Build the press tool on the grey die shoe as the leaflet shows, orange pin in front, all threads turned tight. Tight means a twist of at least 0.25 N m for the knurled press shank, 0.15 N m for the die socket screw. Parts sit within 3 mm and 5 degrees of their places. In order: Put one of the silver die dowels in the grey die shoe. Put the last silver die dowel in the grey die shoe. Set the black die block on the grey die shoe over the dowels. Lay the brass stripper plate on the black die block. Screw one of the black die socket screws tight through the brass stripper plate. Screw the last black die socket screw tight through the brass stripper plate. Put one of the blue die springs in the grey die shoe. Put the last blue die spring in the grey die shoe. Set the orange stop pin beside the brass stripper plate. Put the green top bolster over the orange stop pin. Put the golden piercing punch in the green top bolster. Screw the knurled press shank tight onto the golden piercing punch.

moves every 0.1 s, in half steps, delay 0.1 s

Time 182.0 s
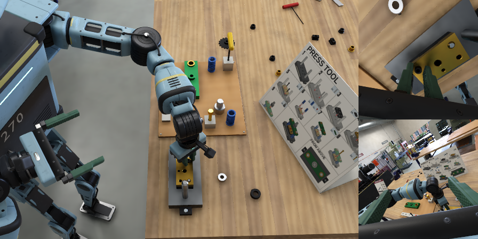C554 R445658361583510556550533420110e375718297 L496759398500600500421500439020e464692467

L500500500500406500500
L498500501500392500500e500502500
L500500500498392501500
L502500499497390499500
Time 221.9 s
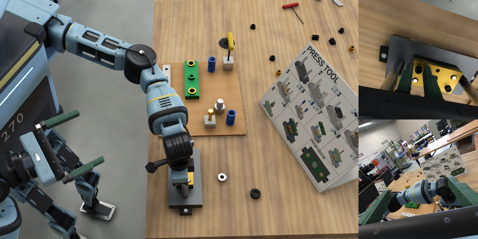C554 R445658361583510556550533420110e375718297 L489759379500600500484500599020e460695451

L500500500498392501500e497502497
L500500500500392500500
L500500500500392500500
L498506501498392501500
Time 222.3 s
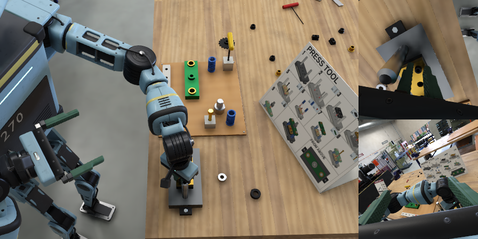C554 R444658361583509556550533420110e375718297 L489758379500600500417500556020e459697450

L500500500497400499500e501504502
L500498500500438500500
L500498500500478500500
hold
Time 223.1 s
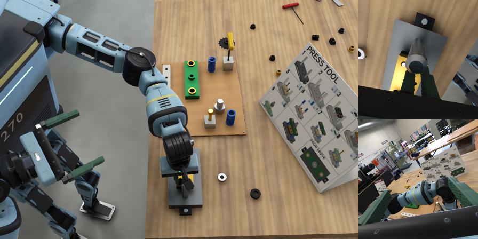C554 R445658361583510556550533420110e375718297 L489759380500600500400500490012e459698450

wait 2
L497500499500546500500
L497500499500592500500
L499500498502608499500
L499500498502608499500e504488498
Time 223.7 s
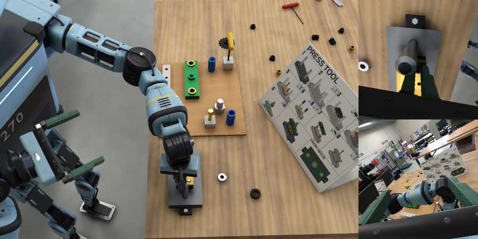C554 R445658361583510556550533420110e375718297 L489759380500600500403500524012e459698451

L499500498502610499500
L499500498503608501500
L499500498503608501500
L499500498500608500500e503490501
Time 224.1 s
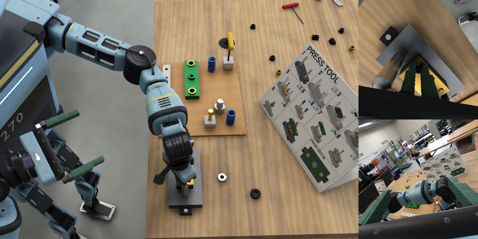C554 R445658361583510556550533420110e375718297 L489759380500600500452500587012e460696450

L499500498500608500500
L499500498502608499500
L499500498502608499500
L499500498503608501500e504492498
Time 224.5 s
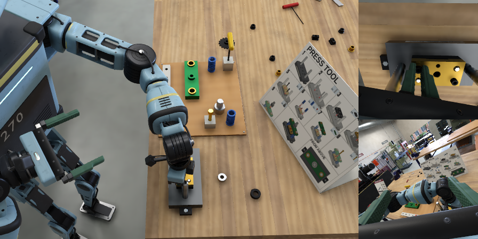C554 R445658361583510556550533420110e375718297 L489759380500600500531500595012e460695451

L499500498503608501500
L499500498502608499500
L499500498500608500500
L499500498500608500500e499490498
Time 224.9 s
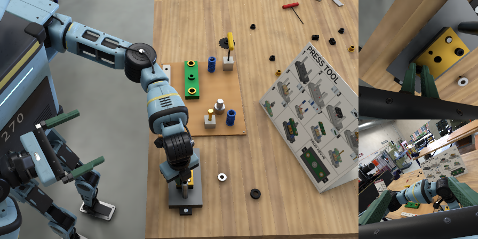C554 R445658361583510556550533420110e375718297 L489759380500600500591500542012e461694451

L499500498502608499500
L499500498502608499500
L499500498502608499500
L499500498500608500500
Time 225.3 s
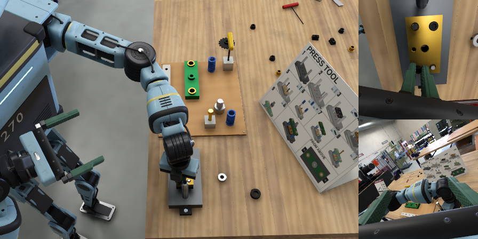C554 R445658361583510556550533420110e375718297 L489759380500600500592500462012e460692450

L499500498500608500500e502492499
L499500498502606499500
L499500498502608499500
L499500498502610499500
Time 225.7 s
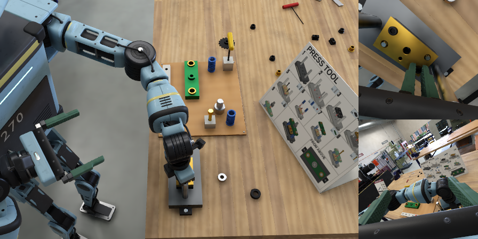C554 R445658361583510556550533420110e375718297 L489759380500600500536500407012e461691450

L499500498502608499500e502494499
L499500498503600501500
L499500498501562502500
hold
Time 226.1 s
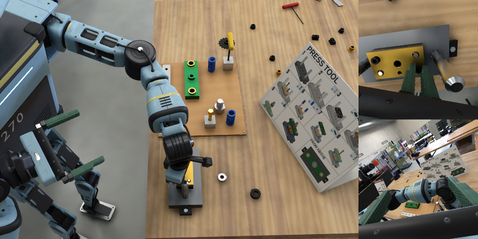C554 R445658361583510556550533420110e375718297 L489759380500600500458500409012e461691450

hold
hold
L499500498500500500510
L499500498500500500509
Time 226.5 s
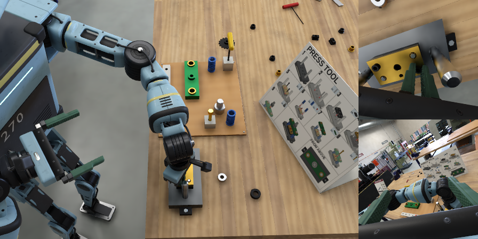C554 R445658361583510556550533420110e375718297 L489759380500600500449500414012e461691450

hold
hold
L500500500500474500500
L500500500497430499500
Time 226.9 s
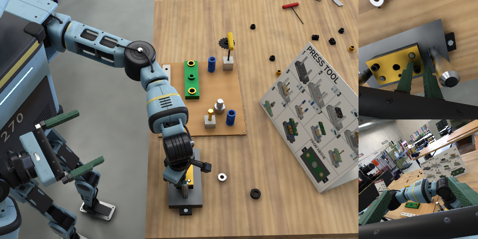C554 R444658361583510556550533420110e375718297 L489759379500600500451500413021e461691450

L500500500497402499500e502500504
L501500502498394501500
L500500500498392501500
L500502500500392500500e499502498
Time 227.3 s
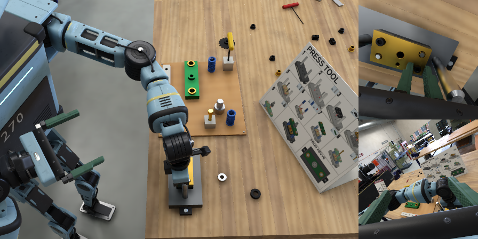C554 R444658361583510556550533420110e375718297 L489759379500600499521499402021e461691450

L501500502500392500500
L500498500498392501500
L500500500498392501500e498502501
L500500500498390501500
